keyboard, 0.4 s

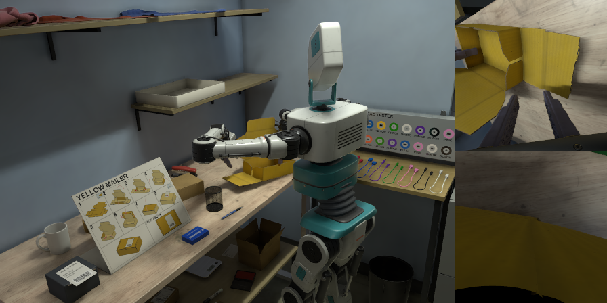R 251 813 1989, -9 99 -7, 78 11 62, 9. L -14 714 1792, 21 78 59, -55 59 -59, 46. Base. Camera 850, -2 35 94, 100 5 0

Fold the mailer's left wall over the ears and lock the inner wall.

R> d8 s3 k4 e6 j5 x9 L> a67 f44 s34 q2 l12
